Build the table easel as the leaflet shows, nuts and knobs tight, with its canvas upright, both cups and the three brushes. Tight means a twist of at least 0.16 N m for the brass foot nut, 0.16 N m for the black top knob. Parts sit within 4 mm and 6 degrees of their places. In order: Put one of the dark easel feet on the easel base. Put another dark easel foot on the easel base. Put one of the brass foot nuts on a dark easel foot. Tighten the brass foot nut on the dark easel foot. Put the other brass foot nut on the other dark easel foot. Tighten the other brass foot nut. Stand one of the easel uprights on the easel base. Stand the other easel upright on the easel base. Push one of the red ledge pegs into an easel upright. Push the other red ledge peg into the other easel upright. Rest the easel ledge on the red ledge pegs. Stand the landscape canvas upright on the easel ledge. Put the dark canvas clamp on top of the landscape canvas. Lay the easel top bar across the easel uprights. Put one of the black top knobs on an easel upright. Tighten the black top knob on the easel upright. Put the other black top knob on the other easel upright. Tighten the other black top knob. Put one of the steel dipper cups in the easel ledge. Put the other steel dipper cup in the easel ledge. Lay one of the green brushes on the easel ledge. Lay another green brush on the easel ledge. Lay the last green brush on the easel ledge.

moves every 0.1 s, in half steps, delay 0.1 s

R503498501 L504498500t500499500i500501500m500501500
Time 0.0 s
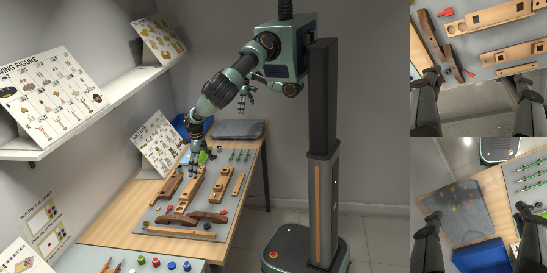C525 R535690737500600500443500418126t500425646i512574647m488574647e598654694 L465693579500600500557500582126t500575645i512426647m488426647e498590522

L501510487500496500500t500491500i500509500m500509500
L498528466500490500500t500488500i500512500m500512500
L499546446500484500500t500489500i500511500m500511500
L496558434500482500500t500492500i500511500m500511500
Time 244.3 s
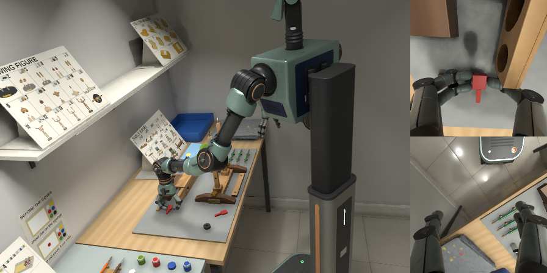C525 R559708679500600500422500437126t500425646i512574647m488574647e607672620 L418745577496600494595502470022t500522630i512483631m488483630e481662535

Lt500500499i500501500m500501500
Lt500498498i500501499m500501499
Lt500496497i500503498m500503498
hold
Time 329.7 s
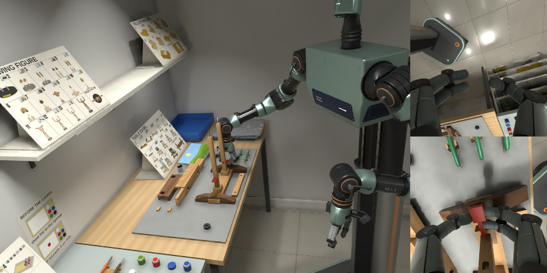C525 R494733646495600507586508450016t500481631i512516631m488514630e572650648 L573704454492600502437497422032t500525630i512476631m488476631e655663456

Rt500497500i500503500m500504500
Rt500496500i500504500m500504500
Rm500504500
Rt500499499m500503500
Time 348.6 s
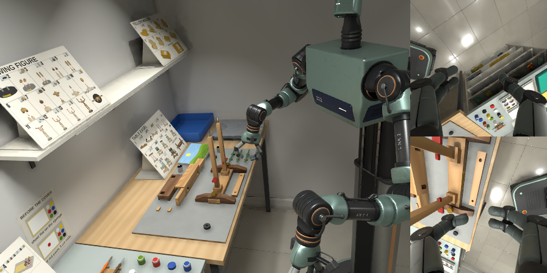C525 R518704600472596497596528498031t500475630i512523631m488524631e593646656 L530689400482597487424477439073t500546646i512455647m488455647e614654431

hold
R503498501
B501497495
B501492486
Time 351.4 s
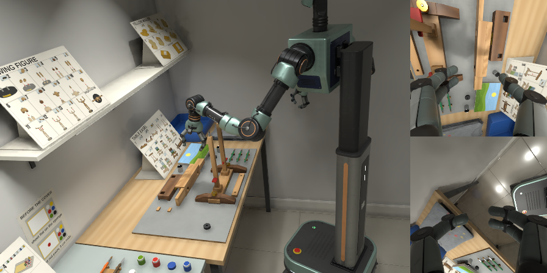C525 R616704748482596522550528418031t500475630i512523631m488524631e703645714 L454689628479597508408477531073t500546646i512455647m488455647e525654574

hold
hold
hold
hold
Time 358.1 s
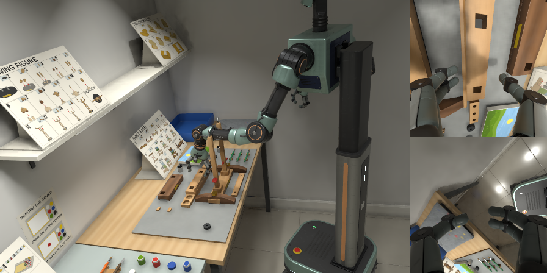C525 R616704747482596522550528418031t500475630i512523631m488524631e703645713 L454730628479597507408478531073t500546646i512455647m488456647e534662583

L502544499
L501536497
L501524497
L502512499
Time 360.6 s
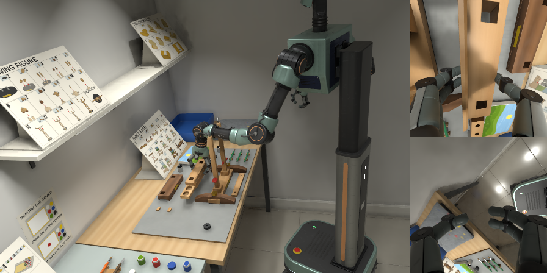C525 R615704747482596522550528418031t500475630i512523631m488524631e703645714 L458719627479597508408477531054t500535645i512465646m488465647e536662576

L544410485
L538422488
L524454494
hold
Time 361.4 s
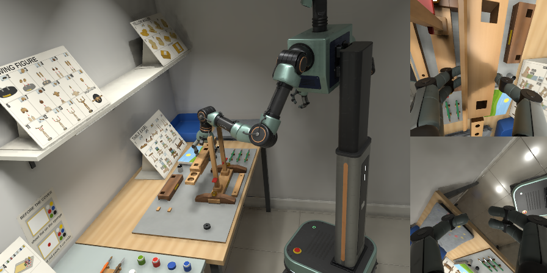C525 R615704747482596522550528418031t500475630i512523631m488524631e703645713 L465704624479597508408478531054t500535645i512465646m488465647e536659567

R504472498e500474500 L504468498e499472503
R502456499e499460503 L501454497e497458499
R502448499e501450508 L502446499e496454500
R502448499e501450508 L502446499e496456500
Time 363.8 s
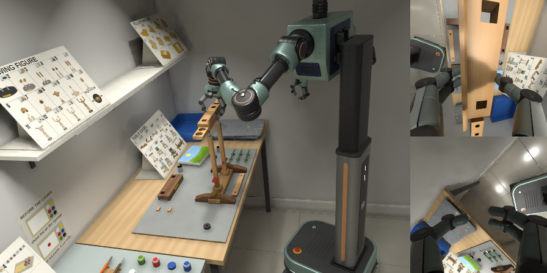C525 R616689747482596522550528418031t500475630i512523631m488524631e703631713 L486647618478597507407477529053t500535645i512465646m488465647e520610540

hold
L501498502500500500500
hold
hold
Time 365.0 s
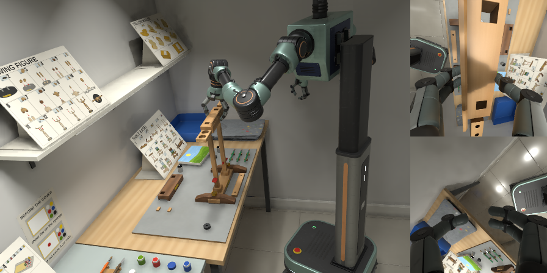C525 R615689747482596522550528418031t500475630i512523631m488524631e703631713 L487649618480598505407479529053t500535645i512465646m488465647e521613541

L504530500
L504532498498500501500
L503530497
L503516497
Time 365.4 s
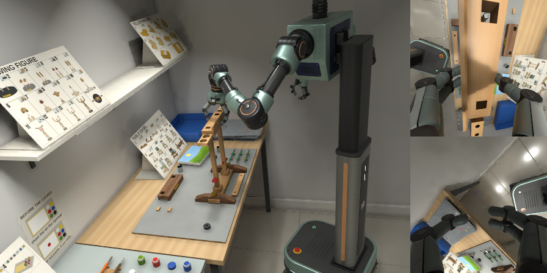C525 R615689747482596522550528418031t500475630i512523631m488524631e703631713 L487656618481598503406481529053t500535645i512465646m488465647e525625547

hold
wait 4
L504494498
hold
hold
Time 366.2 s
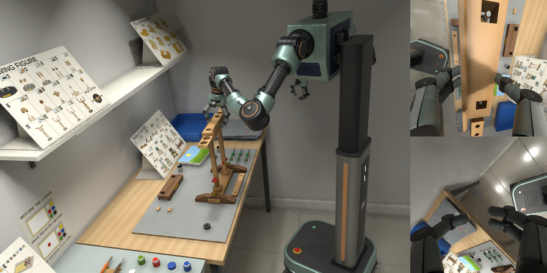C525 R615689747482596522550528418031t500475630i512523631m488524631e703631713 L487658618481598503406481529053t500535645i512465646m488465647e527627547

L504496498
hold
L504498498
L504502498
L502506499
L502506499
L504506498
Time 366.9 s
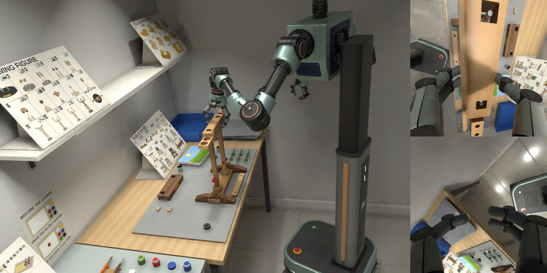C525 R615689747482596522550528418031t500475630i512523631m488524631e703631713 L487659618481598503406481529053t500535645i512465646m488465647e528627547

L504506498
L502506499
L502504499
L504506498
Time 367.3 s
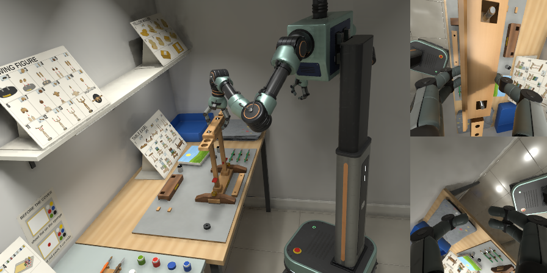C525 R615689747482596522550528418031t500475630i512523631m488524631e703631713 L487661618481598503406481529053t500535645i512465646m488465647e529629548

L504506498
L504504498
hold
hold
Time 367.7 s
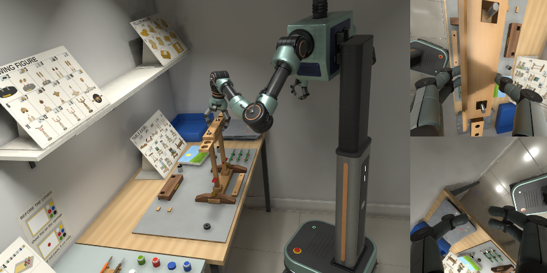C525 R615689747482596522550528418031t500475630i512523631m488524631e703631713 L487663618481598503406481529053t500535645i512465646m488465647e530630548

hold
L502518499
L502542499
L504554498
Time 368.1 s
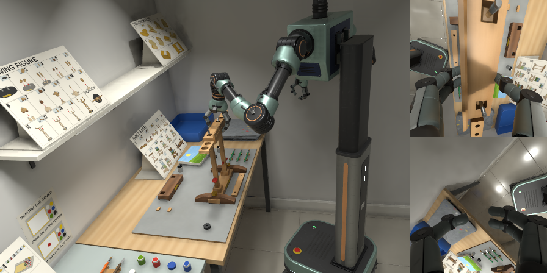C525 R615689747482596522550528418031t500475630i512523631m488524631e703631713 L487666618481598503406481529053t500535645i512465646m488465647e531631548

L504552498500500500500
L502552499
L502552499
L502552499t500476494i500520495m500521494
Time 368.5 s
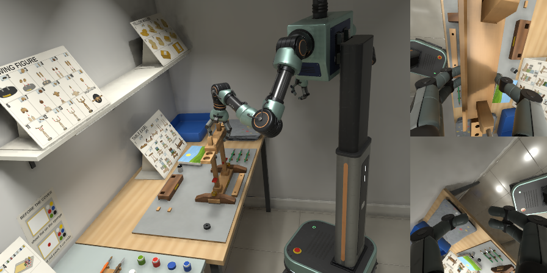C525 R615689747482596522550528418031t500475630i512523631m488524631e703631713 L487680618481598503406481529053t500535645i512465646m488465647e541640552

L504552498
L504550498
L502550499
L502552499
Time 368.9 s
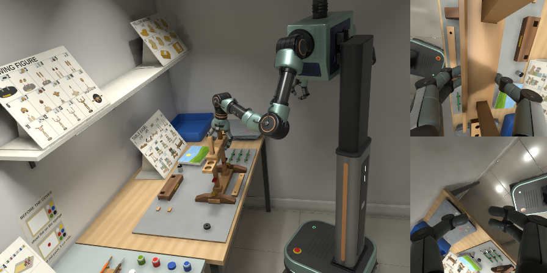C525 R615689747482596522550528418031t500475630i512523631m488524631e703631713 L487690618481598503406481529053t500535645i512465646m488465646e546644554

L503554501
L503554501
L502552499
L503550497
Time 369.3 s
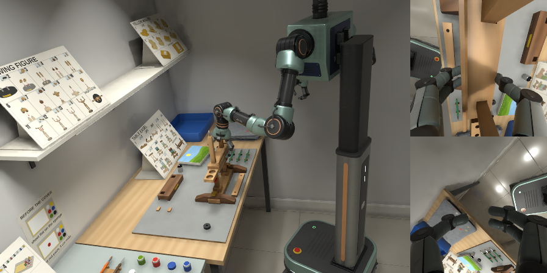C525 R615689747482596522550528418031t500475630i512523631m488524631e703631713 L487704618481598503406481529053t500535645i512465646m488465646e553649560

L504546498
L504528498
L502508499
R502498499
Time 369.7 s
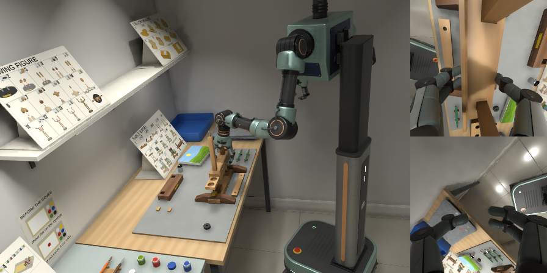C525 R615689747482596522550528418031t500475630i512523631m488524631e703631713 L487711618481598503406481529053t500535645i512465646m488465646e556651562

hold
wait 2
L502498499
L502502499
L501506497
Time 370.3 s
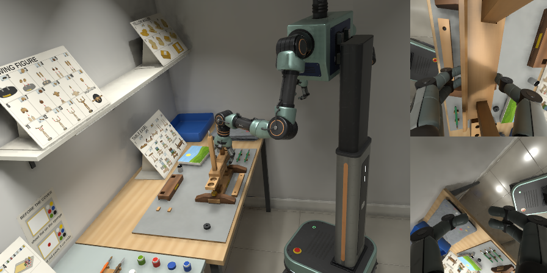C525 R615689747482596522550528418031t500475630i512523631m488524631e703631713 L487712618481598503406481529053t500535645i512465646m488465646e556651562

L501508497
L502508499
L502504499
hold
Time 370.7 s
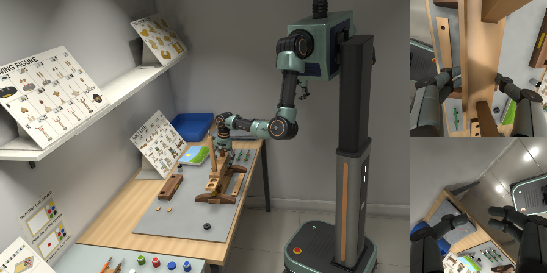C525 R615689747482596522550528418031t500475630i512523631m488524631e703631713 L487714618481598503406481529053t500536645i512465646m488465646e556652563

hold
L501502497
hold
Rt500499501i500502501m500501501
Rt500490509i500511509m500511509
Rt500473516i500529516m500529516
Rt500462515i500543514m500543514
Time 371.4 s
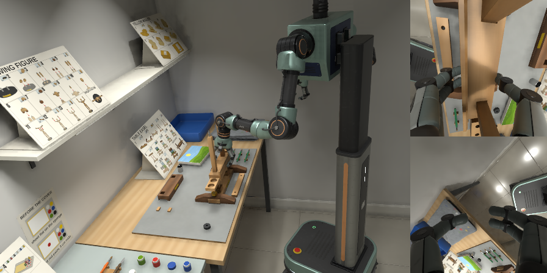C525 R616689747482596522550528418036t500473632i512526633m488526633e703631713 L487714618481598503406481529053t500536645i512465646m488465646e556652563

Rt500465508i500539507m500539507
hold
Rt500486498i500510499m500510499
hold
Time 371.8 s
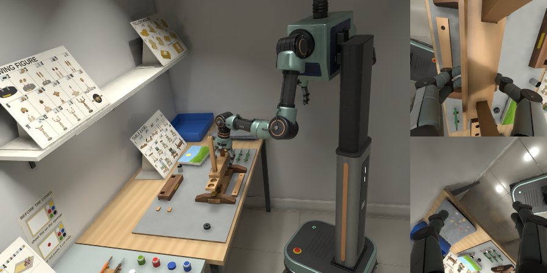C525 R616689747482596522550528418122t500432647i512571647m488571647e703631713 L487714618481598503406481529053t500536645i512465646m488465646e556652563

hold
L501496497
hold
L500498500
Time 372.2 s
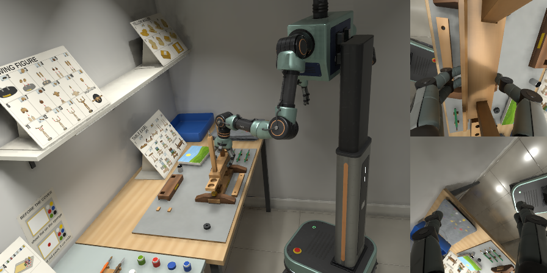C525 R616689747482596522550528418126t500425645i512574647m488574647e703631713 L487714618481598503406481529053t500536645i512465646m488465646e556652563

hold
hold
hold
L502496499
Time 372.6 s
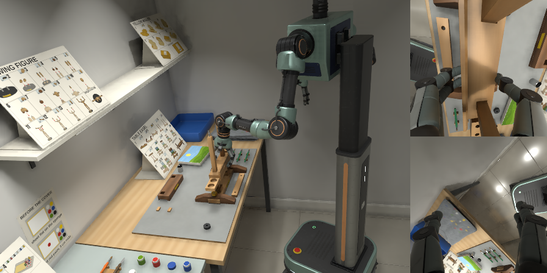C525 R616689747482596522550528418126t500424645i512574647m488574647e703631713 L487714618481598503406481529053t500536645i512465646m488465646e556652563

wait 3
Lt500477495i500519496m500520496
L501498497t500489498i500509498m500510498
Lt500501500i500499500m500499500
Lt500501500i500498500m500498500
Lt500503500i500497500m500497500
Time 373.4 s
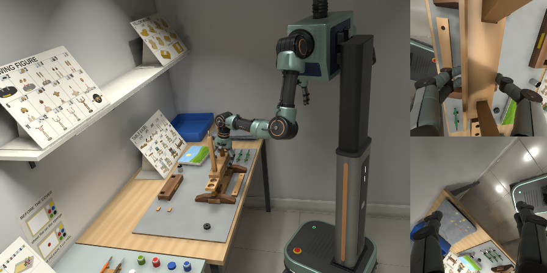C525 R615689747482596522550528418126t500424645i512574647m488574647e703631713 L487714618481598503406481529055t500537645i512464646m488464646e556652563

Lt500503500i500497500m500497500
Lt500507500i500493500m500493500
Lm500494500
Li500496500m500496500
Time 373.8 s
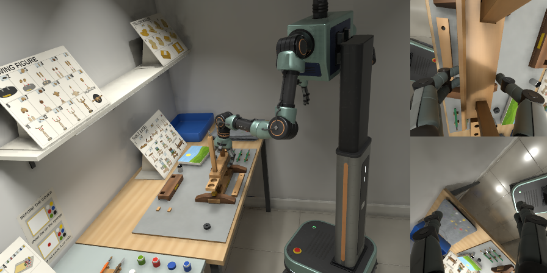C525 R616689747482596522550528418126t500424645i512574647m488574647e703631713 L487714618481598503406481529063t500540645i512460646m488460646e556652563

hold
hold
L502488499
L502468499
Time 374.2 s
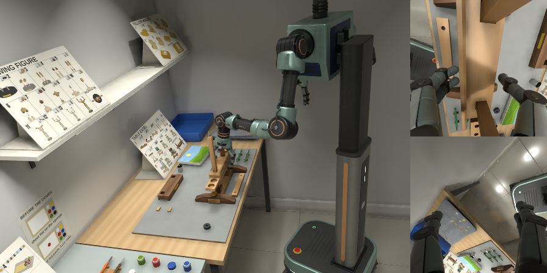C525 R616689747482596522550528418126t500424645i512574647m488574647e703631713 L487714618481598503406481529071t500545645i512457646m488456646e556652563

L507444497
L518422492
L543430484
L574458475
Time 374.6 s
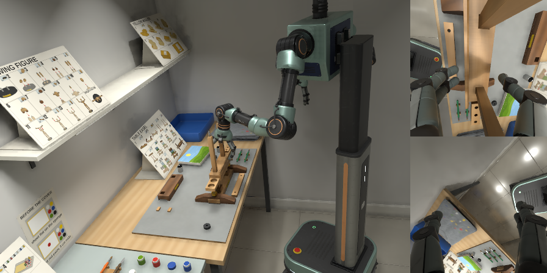C525 R615689747482596522550528418126t500424645i512574647m488574647e703631713 L489701618481598503406481529071t500545645i512457646m488456646e554649558

L588482471
L584488473
L554494483
L523498492
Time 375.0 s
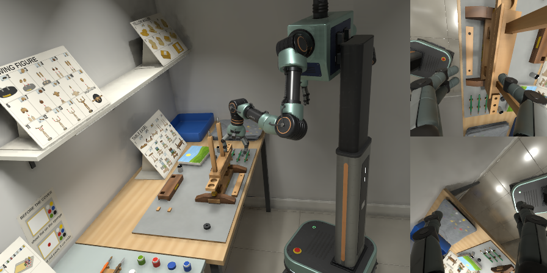C525 R616689747482596522550528418126t500424645i512574647m488574647e703631713 L507697612481598503406481529071t500545645i512457646m488456646e562643544

L504500498
hold
hold
hold
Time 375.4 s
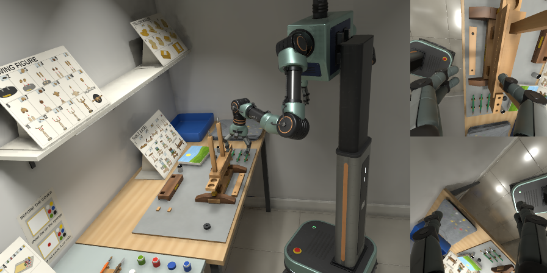C525 R615689747482596522550528418126t500424645i512574647m488574647e703631713 L507697612481598503406481529071t500545645i512457646m488456646e562642544

hold
hold
L499500498
hold
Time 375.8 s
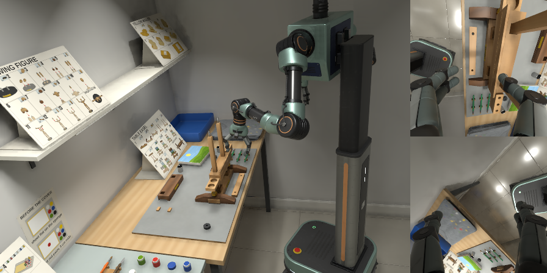C525 R616689747482596522550528418126t500424645i512574647m488574647e703631713 L507697612481598503406481529071t500545645i512457646m488456646e562642544

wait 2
Lt500501500i500499500m500499500
Lt500511501i500489501m500489501
Lt500531497i500468497m500469497
Lt500547487i500456490m500456490
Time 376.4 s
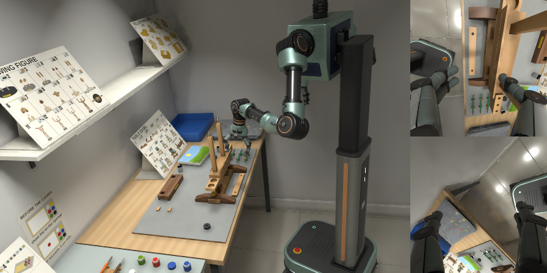C525 R616689747482596522550528418126t500424645i512574647m488574647e703631713 L507697612481598503406481529076t500547646i512454647m488454647e562642544

Lt500545481i500453482m500453482
Lt500530483i500468484m500468484
Lt500514489i500483489m500483489
Lt500507494
